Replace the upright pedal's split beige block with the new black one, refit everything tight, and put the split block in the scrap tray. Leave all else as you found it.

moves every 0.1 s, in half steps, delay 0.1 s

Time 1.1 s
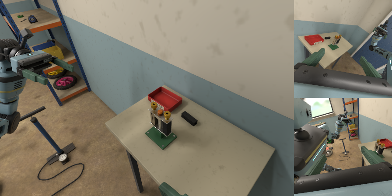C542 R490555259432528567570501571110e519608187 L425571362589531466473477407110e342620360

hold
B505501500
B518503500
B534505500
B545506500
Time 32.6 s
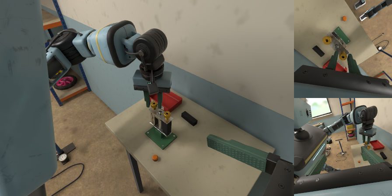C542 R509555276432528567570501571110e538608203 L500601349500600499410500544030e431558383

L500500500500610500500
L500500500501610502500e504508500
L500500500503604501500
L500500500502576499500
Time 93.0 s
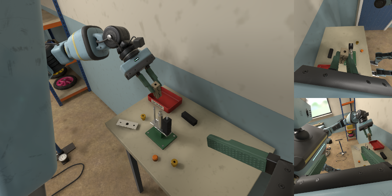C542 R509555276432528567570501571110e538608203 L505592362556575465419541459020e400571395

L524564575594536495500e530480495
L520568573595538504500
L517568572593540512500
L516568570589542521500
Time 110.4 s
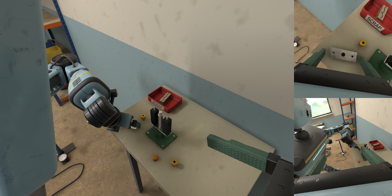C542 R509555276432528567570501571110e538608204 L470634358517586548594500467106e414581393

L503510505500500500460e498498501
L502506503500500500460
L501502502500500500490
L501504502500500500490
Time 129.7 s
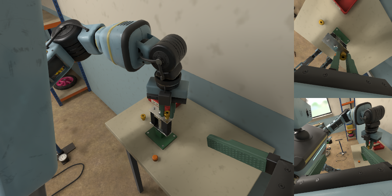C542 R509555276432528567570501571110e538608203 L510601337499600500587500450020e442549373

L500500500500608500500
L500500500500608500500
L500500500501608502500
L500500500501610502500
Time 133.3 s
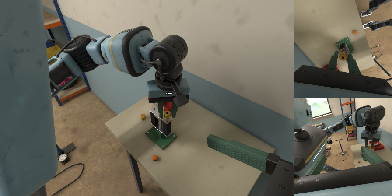C542 R509555276432528567570501571110e538608203 L510601337500600500403499478030e444558375

L500500500500390500500
L500502500499388498500e494484499
L500498500499388498500
L500498500500392500500
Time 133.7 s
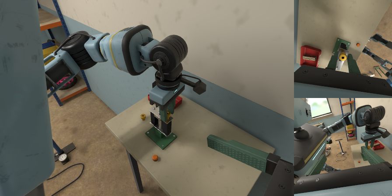C542 R509555276432528567570501571110e538608203 L510602338499600500451499413030e443554375

L500498500500390500500
L500500500500390500500
L500500500500390500500
L500500500500392500500e497480495
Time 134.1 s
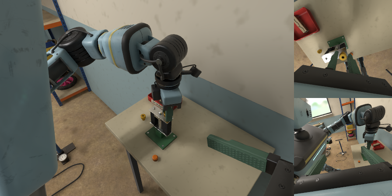C542 R509555276432528567570501571110e538608203 L510601337499600500533500405030e442552374

L500500500502390499500
L500500500501390497500
L499500498499390498500
L500500500500392500500
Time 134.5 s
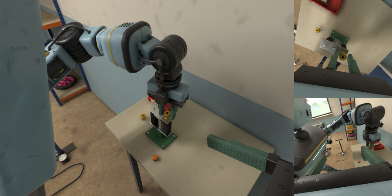C542 R509555276432528567570501571110e538608203 L510601337500600500592500461030e441548373

L502498499500392500500e496476490
L500498500500394500500
L500500500500424500500
L500502500500460500470
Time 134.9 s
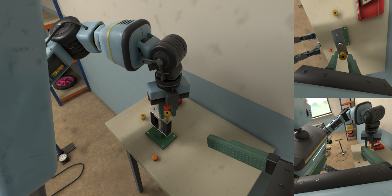C542 R509555276432528567570501571110e538608203 L510601337499600500593501538030e441544372

L500500500499494498500
L500498500500524500500
L500500500500562500500
L500500500500594500500
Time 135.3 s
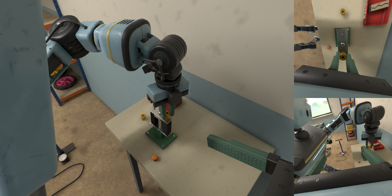C542 R509555276432528567570501571110e538608203 L510601337499600500594501534020e441545372

L500500500500606500500
L500500500500608500500
L500500500500612500500
L500500500500610500500e504512502
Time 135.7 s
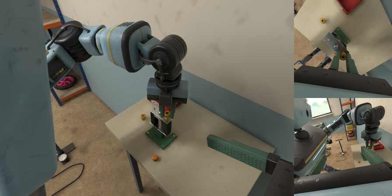C542 R509555276432528567570501571110e538608203 L510601337499600500590500456020e442550374

L500500500501610502500
L500500500501610502500
L500500500500610500500
L500500500500610500500
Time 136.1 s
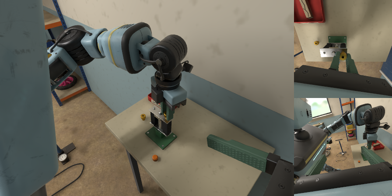C542 R509555276432529567570501571110e538608203 L510601337499600500517500401020e443553374

L500500500500612500500e504512502
L502500499500610500500
L502500499501608502500
L500500500501610502500
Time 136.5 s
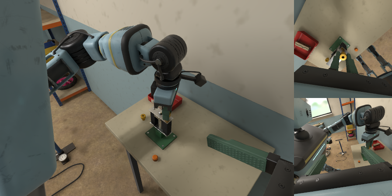C542 R509555276432528567570501571110e538608203 L510601338499600500447499415020e443556375

L500500500500610500500e501508502
L500500500500610500500
L500500500500610500500
L500500500501610502500
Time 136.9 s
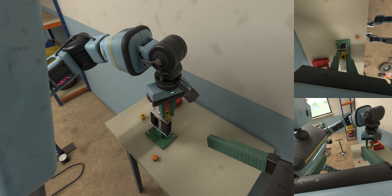C542 R509555276432528567570501571110e538608203 L510601338500600500401500483020e444559375

L499502498501610502500
L499502498501612502500
L499502498501610502500e500502500
L499502498501610502500
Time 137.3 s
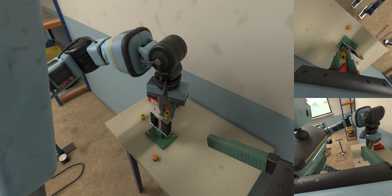C542 R509555276432528567570501571110e538608203 L510601338500600500421500562020e444561376

L499502498501610502500
L499502498501610502500
L499502498501610502500
L498502501501604502500
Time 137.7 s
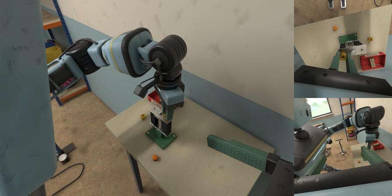C542 R509555276432528567570501571110e538608203 L511601337500600499493501600020e445563376

L498502501501564502500
L498502501501522502500
L498502501501504502500
hold
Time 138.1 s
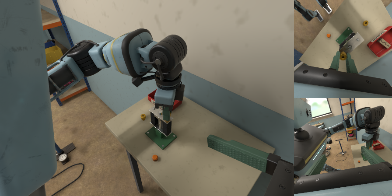C542 R509555276432528567570501571110e538608203 L511601337500600499532501595020e445564376

L498502501501492502510
L498502501501454502500
L500500500500412500500
L502498499502394499500e496484498
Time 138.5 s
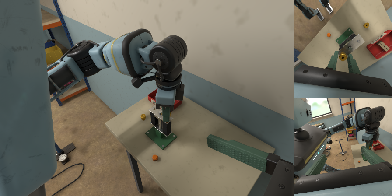C542 R509555276432528567570501571110e538608203 L510602338499600499498501600030e445563375

L500500500500390500500
L500498500499390498500
L500498500499390498500
L500500500500390500500
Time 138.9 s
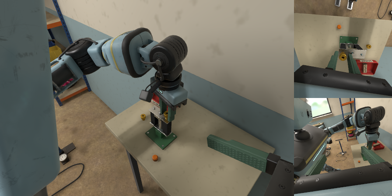C542 R509555276432529567570501571110e539608203 L510601337500600500432500573030e444561375

L500500500500390500500
L500500500500390500500e497486499
L500500500500390500500
L500500500499390498500
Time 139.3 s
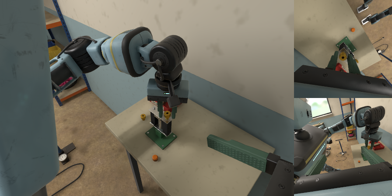C542 R509555276432528567570501571110e538607203 L510601337499600500400499498030e444558375

L500502500500392500500
L500498500500390500500e496484498
L500500500500390500500
L500500500501388497500
